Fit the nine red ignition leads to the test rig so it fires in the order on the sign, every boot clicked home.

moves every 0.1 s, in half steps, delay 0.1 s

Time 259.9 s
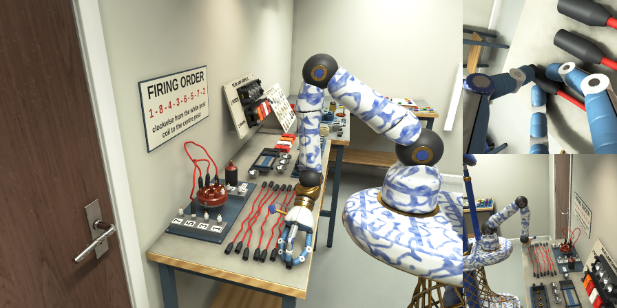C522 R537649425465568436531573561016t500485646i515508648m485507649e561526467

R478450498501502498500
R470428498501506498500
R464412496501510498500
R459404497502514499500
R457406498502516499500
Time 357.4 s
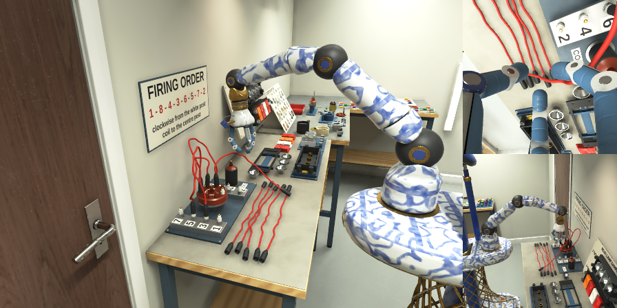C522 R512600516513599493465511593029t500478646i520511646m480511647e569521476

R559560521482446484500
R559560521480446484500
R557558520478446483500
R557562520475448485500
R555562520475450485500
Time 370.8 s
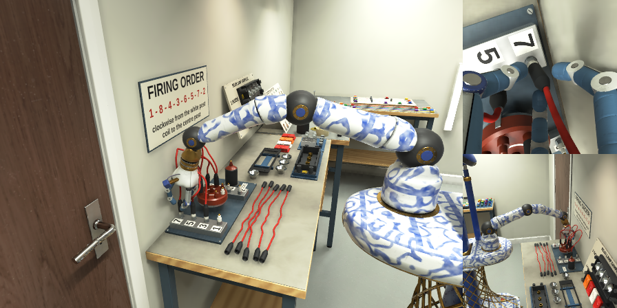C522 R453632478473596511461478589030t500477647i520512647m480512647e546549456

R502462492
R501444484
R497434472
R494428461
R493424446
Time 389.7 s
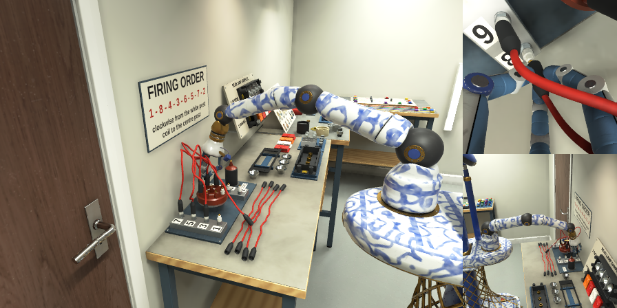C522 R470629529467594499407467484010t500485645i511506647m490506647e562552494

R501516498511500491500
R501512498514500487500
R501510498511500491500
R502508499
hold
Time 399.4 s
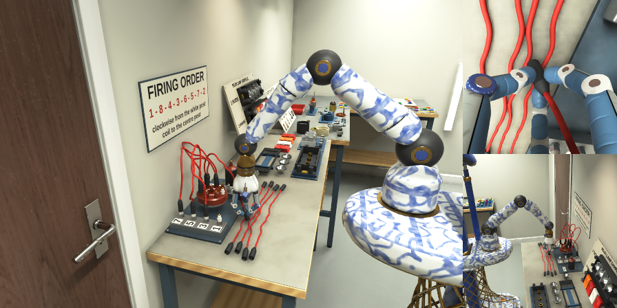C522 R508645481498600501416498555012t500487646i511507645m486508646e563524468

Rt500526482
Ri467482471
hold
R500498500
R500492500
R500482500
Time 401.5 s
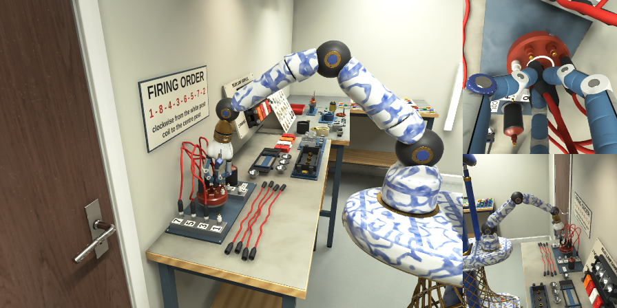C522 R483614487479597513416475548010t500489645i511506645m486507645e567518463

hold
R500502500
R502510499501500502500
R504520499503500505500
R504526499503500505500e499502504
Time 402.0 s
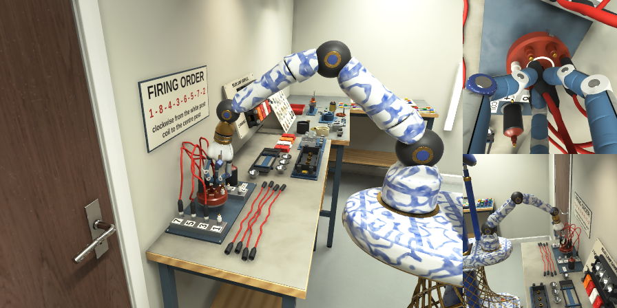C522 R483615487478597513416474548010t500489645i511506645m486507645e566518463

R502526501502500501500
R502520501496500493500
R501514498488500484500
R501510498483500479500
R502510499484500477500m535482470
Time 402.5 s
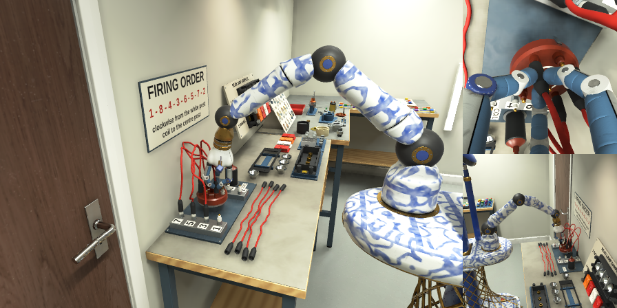C522 R483620487483598509415481549010t500489645i511507645m486507645e564521465

R503510497488500484500i467483472m534483472
hold
hold
hold
R505518495
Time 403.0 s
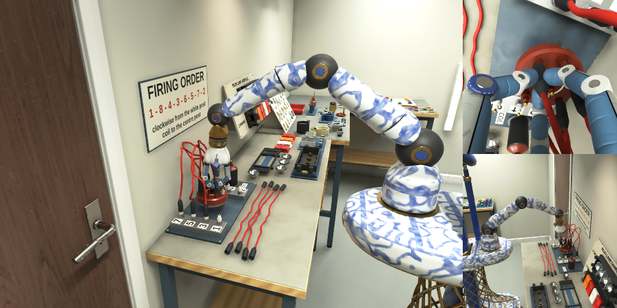C522 R483621487491600504414490550010t500490644i510507645m486508644e561527468

R505528495
R507536496
R507540496t500524483i468480472m533481474
hold
R505528497
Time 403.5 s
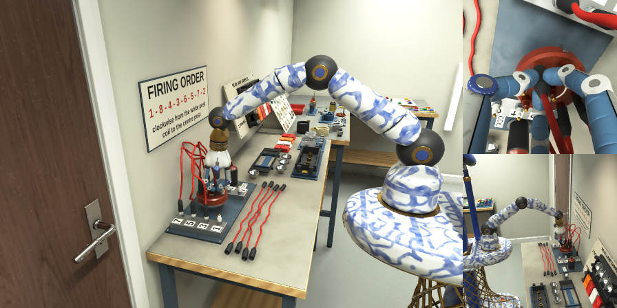C522 R483623487490599504414490550009t500490644i510506644m486508643e560528469

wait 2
R503518497t500520487i472483478m529483480
R502510499t500517490i475485482m526485484
R500500500t500515491i477487484m523486486
R500492500t500514492i479488486m522488488
R500492500t500514492i480489487m521489488
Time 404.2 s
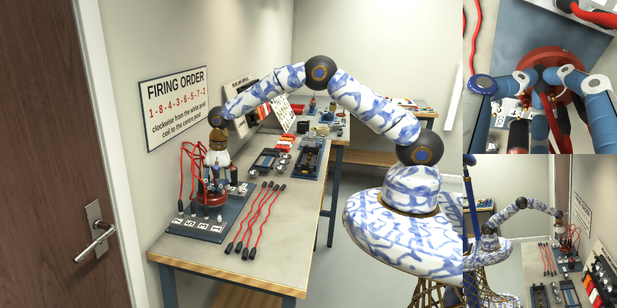C522 R483623487491600503414491550010t500489645i511506645m486508644e560528469

R500494500t500514492i481490488m520490489
Rt500513492i482490488m519490489
Ri482491489m518491490
Rt500510495i486493492m514493493
Rt500504498i495498498m505498498
Rt500499500i500501500m500501500
Ri501501500m499501500
Rt500498500i501501500m499501500
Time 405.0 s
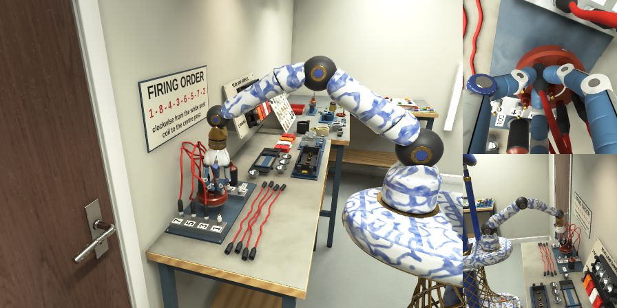C522 R483622487492600503414491550013t500487646i512506646m485508645e560528469

Ri502501499m499501499
Rt500493500i505503500m496503500
Rt500493500i506503500m495504500
Rt500493500i505503501m496503501
Rt500496501i503502501
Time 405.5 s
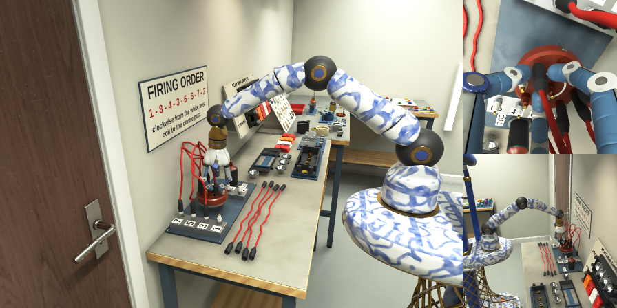C522 R483622487492600503414492550026t500480646i517509646m480511645e560528469

Rm501500501
hold
R500498500i501501500
R502492499
R507484496
R519470491501498498500
R532456484
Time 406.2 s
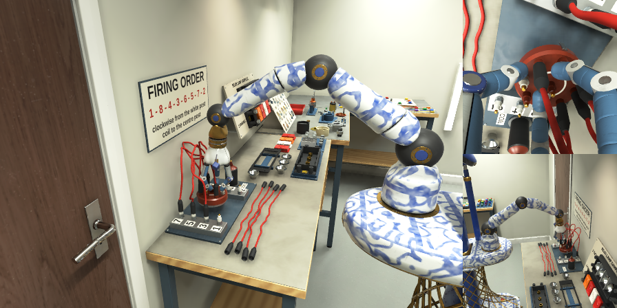C522 R484621486492600503414492550030t500477647i520511646m480512646e561527468

R552454479503492497500
R566460479505486495500
R573476492511476491500
R573492508514466487500
R566510525516456482500
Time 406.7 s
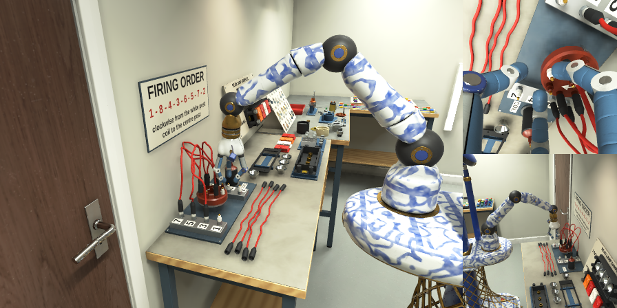C522 R497611483495600507409492540030t500477647i520511646m480512646e571514464

R558518537516454480500
R554524544517452476500
R553526546517450476500
R553526546518450474500
R551524548516452473500
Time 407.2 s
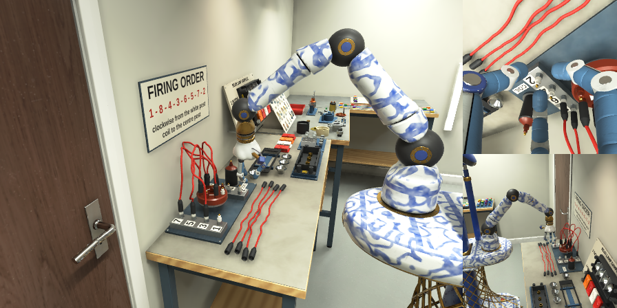C522 R513616492507597522400507500030t500477647i520511646m480512646e575511464

R551524546515454471500
R551526546513454468500
R551526548511454468500
R551526548509456467500
R553526546508456465500
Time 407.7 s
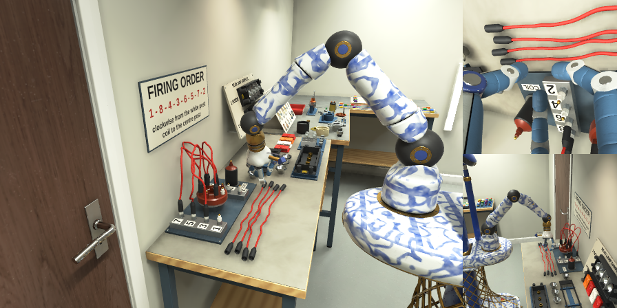C522 R527622505518590539414534462030t500477647i520511646m480512646e574513465

R553526546508456463500
R551528548509460461500e483520516
R550530545507462462500
R542532541505470468500
R536534535505476476500
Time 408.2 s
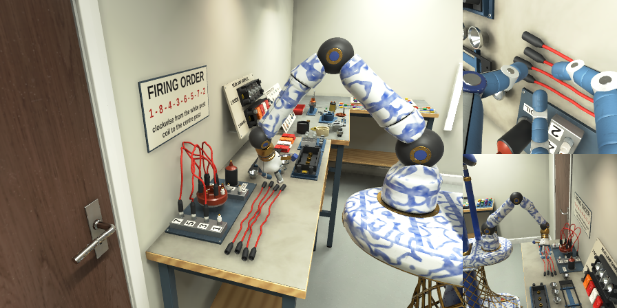C522 R540629518529579554449561439030t500477647i520511646m480512646e570517469

R523532523502486484500
R513524514500492492500
R506514508
hold
hold
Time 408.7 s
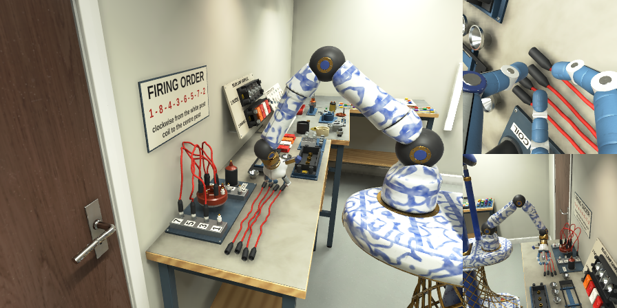C522 R546636524532574559466567434030t500477647i520511646m480512646e566522471

hold
R507508512497500503500
R514518525492500506500
R519526535490500507500
R519528537489500509500
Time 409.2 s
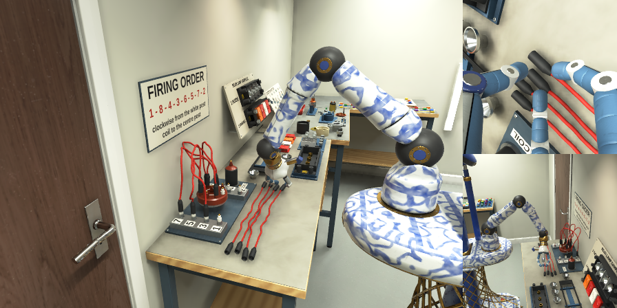C522 R548639527530577556464564432030t500477647i520511646m480512646e567522473

R519528537489500509500
R515524533491500508500
R511520520495500505500
R505516505
R502510499
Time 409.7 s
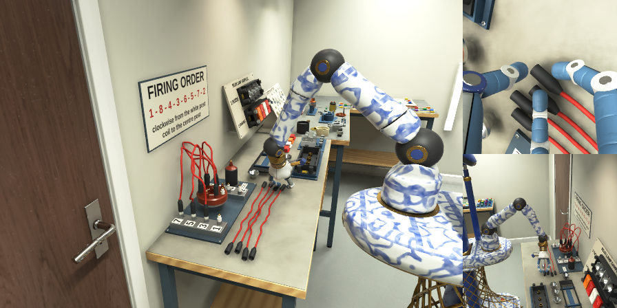C522 R551645534526582551461557428030t500477647i520511646m480512646e569524481

R505502497
R515500492
R522498488
R525498486
R520498489
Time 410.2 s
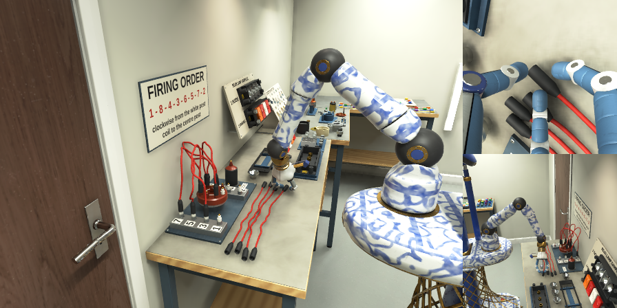C522 R554646532525582551461557428030t500477647i520511646m480512646e569524480

R505500495507500496500
R494502500515500492500
R489506501520500489500
R494512498522500488500
R497516497520500489500
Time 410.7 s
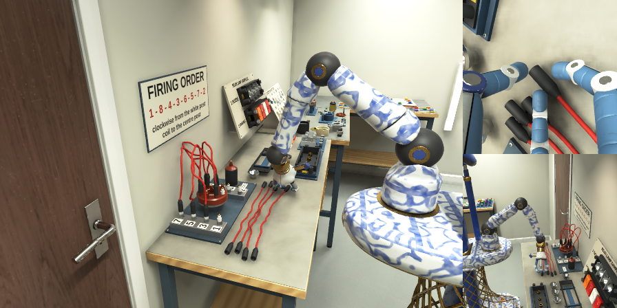C522 R555647532530575559464566434030t500477647i520511646m480512646e565526476

R499516498515500492500
R502512499510500494500
hold
hold
R500500500
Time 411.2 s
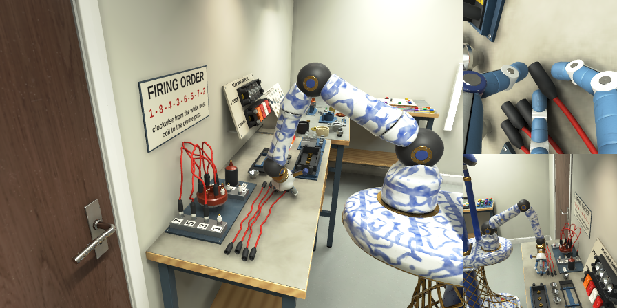C522 R555649531534567566467574441029t500477647i520511646m480511646e558533472

hold
Rt500507500i491496500m510495500
Ri492496500m511495501
Ri491496500m511494501
Ri495497500m507496499
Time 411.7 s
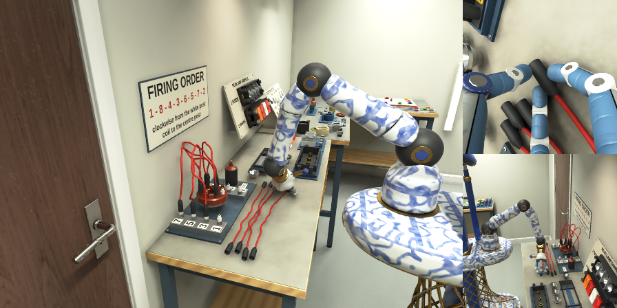C522 R555649531534568566468574441018t500483647i515508647m486508648e558533472

Ri493498499m507497497
Ri491498497m505499495
Ri489499494m502503496
Ri489500493m499506497
Ri490502494m502506496
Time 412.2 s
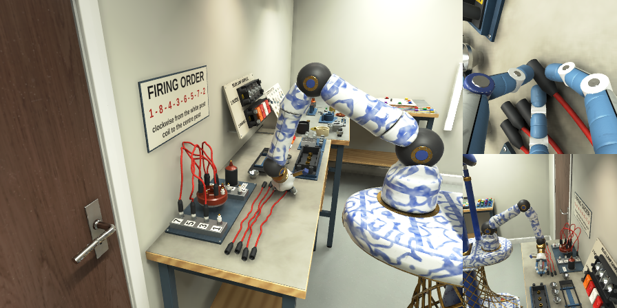C522 R555649531534568566468574441016t500484647i513507647m484507647e558533472

hold
hold
hold
hold
Ri502500501m503500499
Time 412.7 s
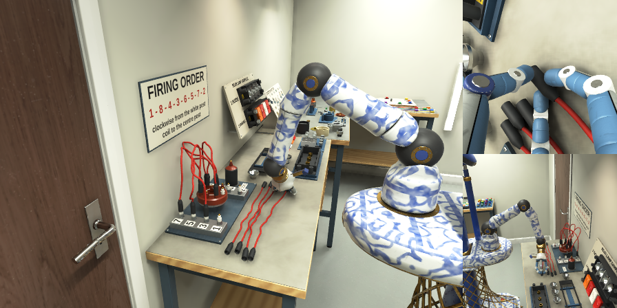C522 R555649531534567566467574441018t500484647i510509644m481512645e558533472

Ri500499500m500500501
Rt500499500i501500500m499500500
Rt500498500i500501499m498501500
Rt500497500i501502500m497502500
Rt500496500i502502500
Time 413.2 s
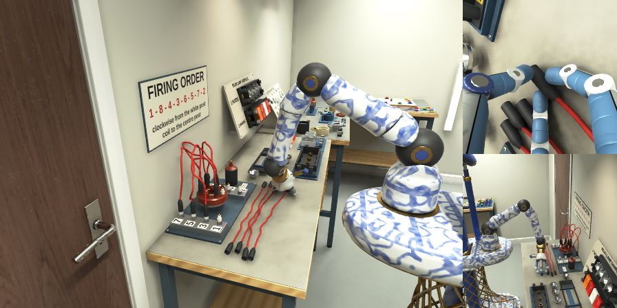C522 R555649531534568566467574441020t500483647i512509645m480512645e558533472

Rm497503500
hold
hold
Rm497503501
hold
hold
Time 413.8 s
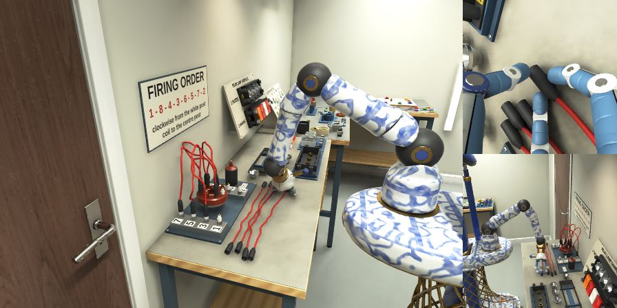C522 R555649531534568566467574441026t500479647i514510645m479513645e558533472

hold
Rm497504502
hold
hold
hold
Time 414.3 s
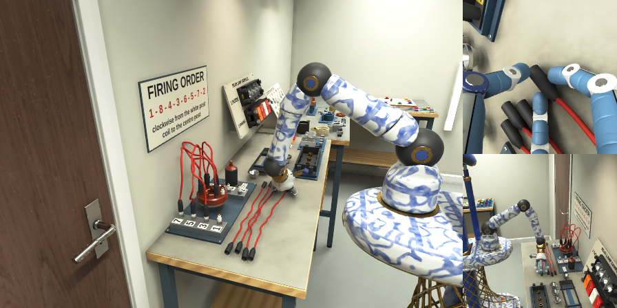C522 R555649531534568566467574441026t500479647i514510645m478513645e558533472

R498500501498500501500
R496498501496500501500
R495496503496500501500m497505502
R493498502496502501500
R496502501496500501500m498504501
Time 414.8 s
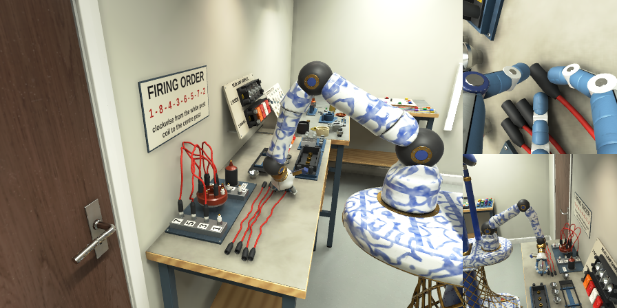C522 R554649532533569564467572439027t500479647i514510645m478514646e559532473

R498506501
hold
hold
R500502500
hold
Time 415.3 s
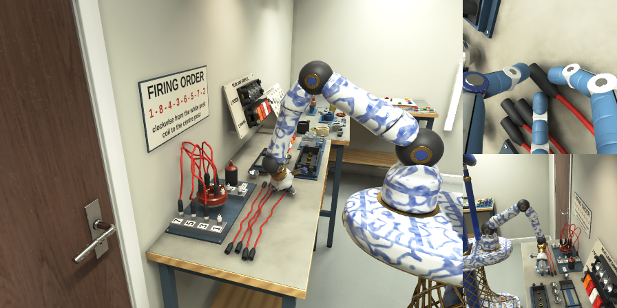C522 R553649532533570563467571438026t500479647i514510645m478513645e559532473

Rt500505500i499497502m504497502
Rm510493502
hold
Rm508496500
Rm506497500
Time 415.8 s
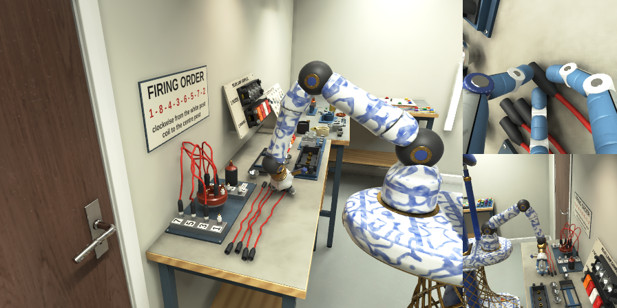C522 R553649532533570563467571438018t500484647i514508647m484508648e559532473

Ri497500499m506497500
Ri495500498m507496500
Ri493500497m508496499
Ri491500496m508496499
Ri490500495m509496498
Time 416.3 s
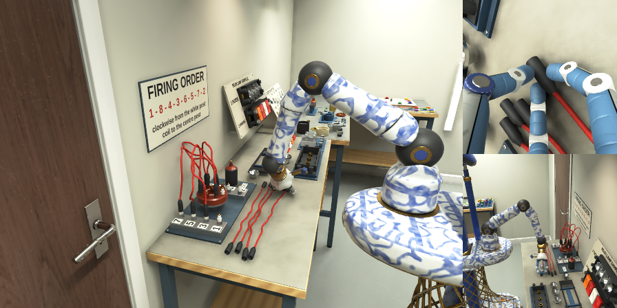C522 R553649532533570563467571438015t500484647i515508647m486505650e559532473

hold
hold
hold
hold
Ri500499501m508499498
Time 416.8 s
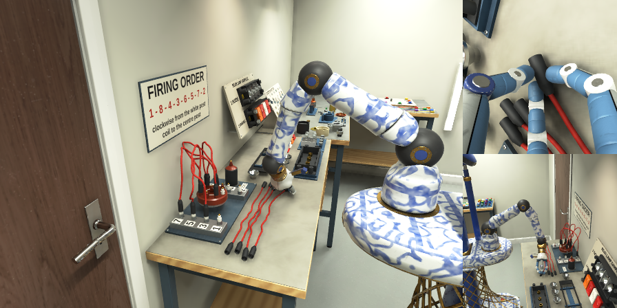C522 R553649532533570563467571438014t500484647i513508646m486503651e559532473

Ri500500501m503499499
Ri500500499m499500500
Rt500498500i499501499m498501500
R500498500t500497500i500501499m497502500
R500496500t500496500i501502500m498502500
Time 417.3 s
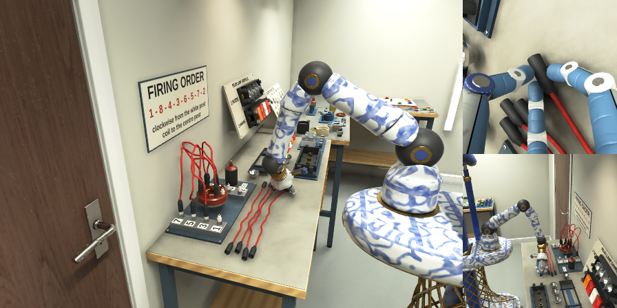C522 R553649532533570563467571438016t500484647i515508646m485503651e559532473

R500490500t500495500i504503500m496503499
R499484498t500493500i507504500m494507497
R494474490t500496500i505503500m494507496
R490466483t500499500i502501500m497506497
R488466478i499499500
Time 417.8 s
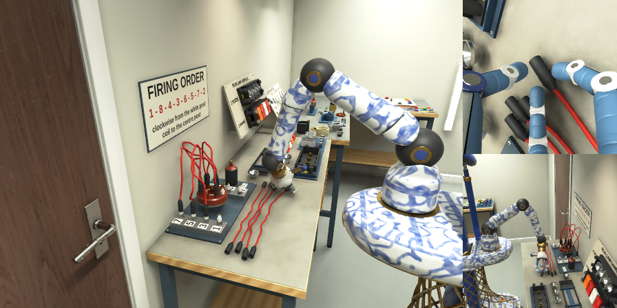C522 R553646531533570563467571438030t500476647i521512646m480508648e561529473

R489474480m501501499
R493486488
hold
hold
hold
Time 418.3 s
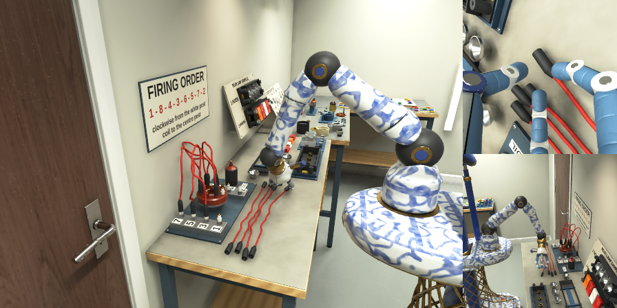C522 R551641527533570563467571438029t500477647i520511646m480511646e563525470

R505506512500508500500
R508514523499516502500
R512522532499522502500
R512528530500522500500
R509530521500514500500
